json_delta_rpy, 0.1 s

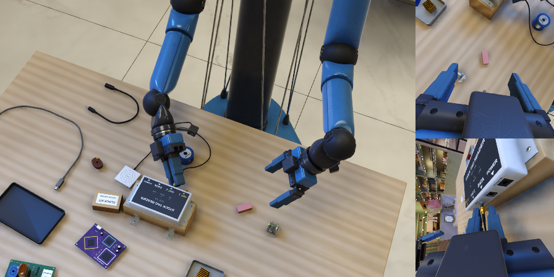R 562 -136 57, 81 44 -39, -10 -54 -83, 15. L 557 116 125, 15 -56 -82, -97 -25 -1, 94. Base. Camera 1398 35 1495, -57 -7 -82, -19 98 5

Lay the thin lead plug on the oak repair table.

{"right": {"position": {"x": 0.3, "y": 0.0, "z": 0.5}, "rotation": {"roll": 0.4, "pitch": -0.1, "yaw": 0.0}, "grip": 0.06}}
